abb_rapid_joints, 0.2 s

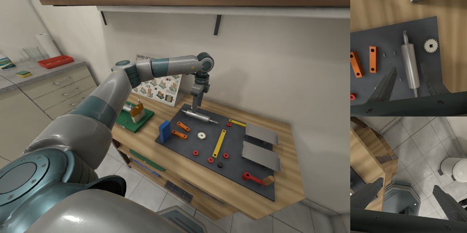R joints 72 80 -49 127 -78 110 -88, 405 -446 184, 0 0 -100, -69 -72 0, 128. L joints 89 34 -84 91 -91 95 145, 658 187 97, 0 0 -100, 100 -3 0, 62. Torso joints 617. Base. Head 29 44. Camera 127 38 546, 63 35 -70, 49 -87 0
T_ROB_R: MoveAbsJ [71.6,80.2,-48.6,127.4,-77.9,110.1,-87.9], vmax, fine, tool0;
T_ROB_R: g_MoveTo 128.0;
T_ROB_L: MoveAbsJ [88.7,33.8,-84.0,90.8,-91.0,95.4,144.9], vmax, fine, tool0;
T_ROB_L: g_MoveTo 61.8;
Set_torso [617.0];
Set_base [0.0,0.0,0.0];
Set_head [29.0,44.1];

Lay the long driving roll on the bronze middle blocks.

T_ROB_R: MoveAbsJ [71.6,80.3,-48.6,127.5,-77.8,110.1,-87.9], vmax, fine, tool0;
T_ROB_L: MoveAbsJ [88.1,32.0,-84.1,89.2,-91.6,94.6,147.0], vmax, fine, tool0;
Set_base [-0.1,0.1,0.0];
